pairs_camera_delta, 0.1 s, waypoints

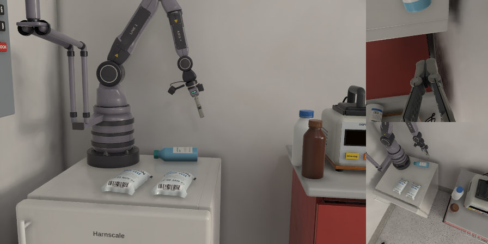R 70 -33 1468, 31 94 16, 0 -17 99, 0. Camera 406, 0 -99 -17

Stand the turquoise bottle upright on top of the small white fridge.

position x=+0 y=+0 z=+0
